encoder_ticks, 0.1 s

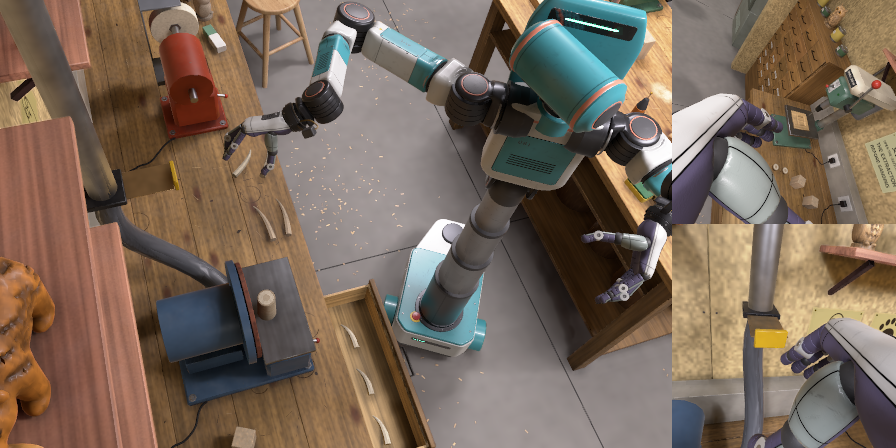R joints 88 116 -74 122 -137 75 -77, 327 -651 712, 54 -21 -81, 3 -96 27, 75, tips 15 2 122, 21 92 122, 4 93 123, -12 93 120, -28 92 103. L joints 83 44 -35 123 70 -90 136, 473 76 881, 34 -88 -32, -80 -45 39, 93, tips 15 10 122, 21 -103 119, 4 -105 123, -13 -106 119, -28 -101 98. Torso joints 648. Camera 1106 -336 1897, -50 -6 -87, -25 97 8
3050,3370,1208,3432,493,2904,1177,75,15,2,122,21,92,122,4,93,123,-12,93,120,-28,92,103,2993,2543,1647,3451,2847,1019,3597,93,15,10,122,21,-103,119,4,-105,123,-13,-106,119,-28,-101,98,648

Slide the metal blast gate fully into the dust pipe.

3002,3314,1174,3355,420,2907,1201,75,15,2,122,21,92,123,4,93,123,-12,93,120,-28,92,103,2994,2546,1649,3456,2850,1016,3601,93,15,10,122,21,-103,119,4,-105,123,-13,-106,119,-28,-101,98,648
